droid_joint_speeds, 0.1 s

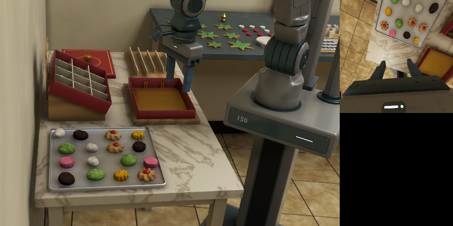R joints 6 10 -26 117 5 54 -10, 411 -196 221, 0 0 -100, -41 -91 0, 60. Torso joints 565. Base. Camera 1488 283 755, -80 -37 -47, -46 88 10

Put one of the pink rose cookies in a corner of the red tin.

[0.19, 0.02, -0.18, 0.02, 0.04, -0.02, 0.20, 0.45, 0.000, 0.000, 0.000, 0.00]
